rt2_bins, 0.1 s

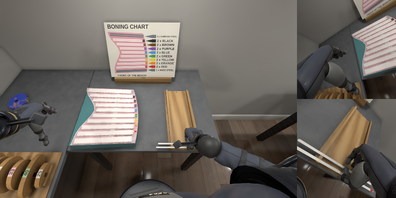R 310 -252 790, -10 3 -99, 97 -22 -11, 1, tips 17 35 106, 18 59 108, 6 43 73, -9 40 66, -21 39 59. L 401 268 1034, 0 0 -100, -100 0 0, 96, tips 15 12 123, 21 -106 124, 4 -106 125, -13 -107 122, -28 -104 102. Base. Head -13 53. Camera 121 -16 1469, 58 -13 -80, -22 -98 0

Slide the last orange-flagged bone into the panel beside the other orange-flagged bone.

0 128 128 128 128 128 128 253 128 128 128 128 128 128 128 128 128 128 128 128 128 128 128 128 128 128 128 128 128 0 128 128 128 128 128 128 128 128 128 128 128 128 128 128 128 128 128 128 128 128
